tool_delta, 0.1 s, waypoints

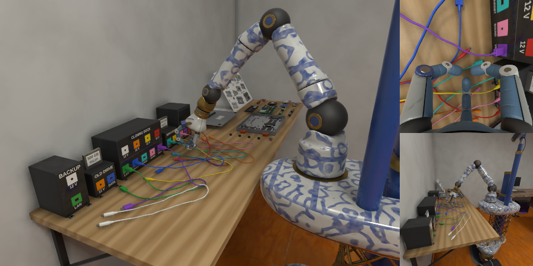R -79 427 1035, -46 88 8, -33 -25 91, 18, tips 0 -17 133, 15 9 133, -15 9 132. Base. Camera 494, -1 34 94, 100 4 0

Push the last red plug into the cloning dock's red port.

R491493512507499494501t500499500i500499500m499500500 B501500500
